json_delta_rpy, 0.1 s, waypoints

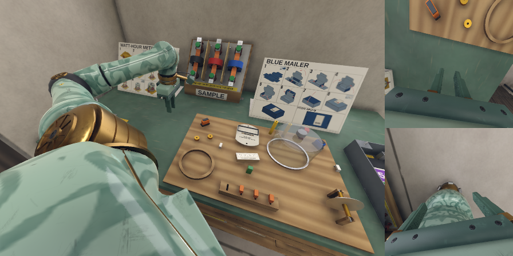R 168 -253 440, -1 0 -100, -63 -78 0, 110. L 301 554 1000, -1 2 -100, -77 -63 -1, 25. Base. Head 58 44. Camera 113 70 1369, 38 61 -69, 85 -52 0

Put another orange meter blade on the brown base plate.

{"right": {"position": {"x": 0.2, "y": -0.6, "z": -0.2}}, "left": {"position": {"x": 28.0, "y": -61.4, "z": -6.4}, "rotation": {"roll": -0.7, "pitch": -0.2, "yaw": -16.0}}, "base": {"forward": -0.1, "left": 0.2, "turn_left": 0.0}, "head": {"pan": -0.2, "tilt": 0.0}}
